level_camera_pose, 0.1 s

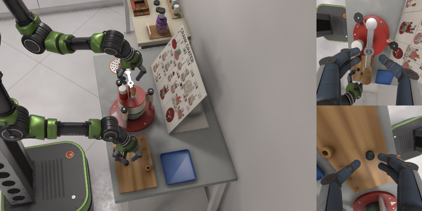R -110 1517 798, -7 100 1, -99 -7 7, 36, tips 0 -27 145, 12 26 146, -12 26 146. L -96 1312 1067, -5 100 -1, 98 5 20, 39, tips 0 29 145, 12 -28 146, -12 -28 146. Base. Camera 1570, 1 82 58, 100 -2 0
R472879450493600501401493507036t500500500i500500500m500500500 L476828517495600499598505520039t500500500i500500500m500500500 B500500500

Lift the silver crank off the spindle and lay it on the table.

L476832517495600499598505520040t500501500
